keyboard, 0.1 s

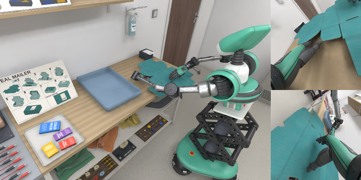R 412 831 1291, -35 89 31, -77 -8 -64, 96, tips 15 -12 123, 21 106 124, 4 106 126, -13 107 122, -28 104 102. L 92 884 1246, 6 98 18, -29 18 -94, 48, tips 69 -88 87, 34 -144 96, 6 -157 98, -23 -148 93, -49 -123 82. Base. Camera 1643, 3 61 79, 100 -5 0

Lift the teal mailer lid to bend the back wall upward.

R> a1 f6 w1 q1 L> x1
